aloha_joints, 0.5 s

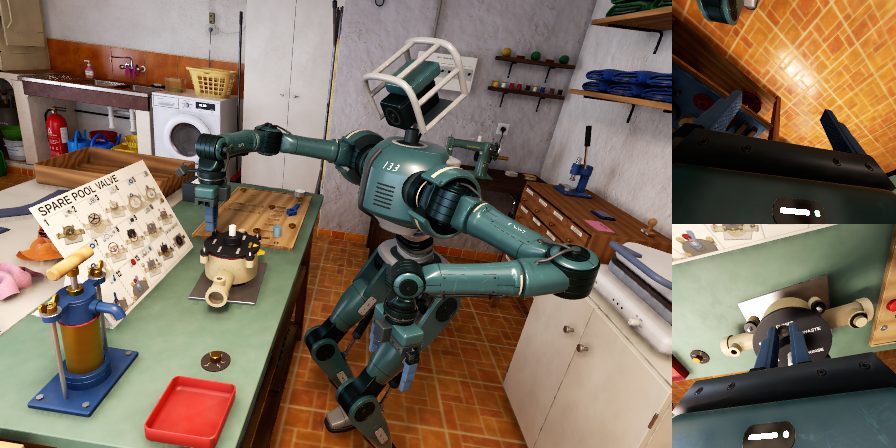R joints 96 16 -89 66 -86 95 79, 558 -80 984, -1 0 -100, -48 -88 1, 16. L joints 101 100 -116 129 -101 80 -149, 281 403 853, 0 0 -100, 0 100 0, 110. Torso joints 359. Base. Camera 737 931 1437, -44 -81 -38, -90 43 12
[1.768, 1.739, -2.027, 2.256, -1.764, 1.391, -2.599, 1.00, 1.672, 0.280, -1.549, 1.150, -1.501, 1.662, 1.372, 0.15, 0.359, 0.000, 0.000, 0.000]

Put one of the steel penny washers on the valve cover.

[1.768, 1.739, -2.027, 2.255, -1.764, 1.391, -2.599, 1.00, 1.662, 0.049, -1.556, 0.834, -1.519, 1.651, 1.171, 0.12, 0.359, 0.000, 0.000, 0.000]
